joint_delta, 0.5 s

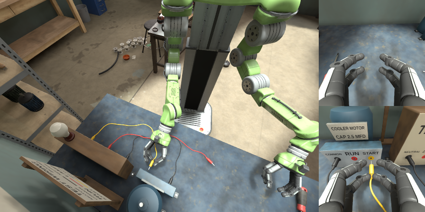R joints -7 -29 72 61 -9 -59 135, 648 -206 876, 82 -22 -53, -26 -97 0, 21, tips 18 -19 147, 18 19 147, -18 8 143, -18 -10 143. L joints 26 -14 74 46 63 -80 64, 658 309 909, 76 -29 -58, -36 -93 0, 35, tips 18 26 147, 18 -26 147, -18 -26 146, -18 26 146. Torso joints 632. Base. Camera 793 -118 1594, -53 -14 -84, -20 98 -3

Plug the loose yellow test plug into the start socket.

R502518496487503501496501t500500500i500500500m500483490r500518490 L500501500499500500500501t500500500i500500500m500500500r500500500 B500500500
